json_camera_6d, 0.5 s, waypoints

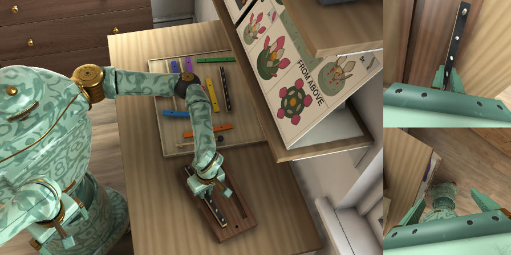R -313 264 937, 0 58 82, -61 65 -46, 110. L 44 218 1245, -1 58 81, -87 40 -30, 15. Base. Camera 1206, 0 -58 -82
{"right": {"position": [-0.313, 0.264, 0.937], "rotation": [0.793, 0.497, -0.353, -0.609, 0.647, -0.458], "gripper": 0.110}, "left": {"position": [0.044, 0.218, 1.245], "rotation": [0.499, 0.707, -0.501, -0.867, 0.402, -0.296], "gripper": 0.015}, "base": [0.000, 0.000, 0.000]}

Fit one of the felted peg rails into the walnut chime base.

{"right": {"position": [-0.313, 0.264, 0.937], "rotation": [0.793, 0.496, -0.354, -0.609, 0.647, -0.458], "gripper": 0.110}, "left": {"position": [0.043, 0.226, 1.257], "rotation": [0.499, 0.707, -0.502, -0.867, 0.401, -0.296], "gripper": 0.000}, "base": [0.000, 0.000, 0.000]}
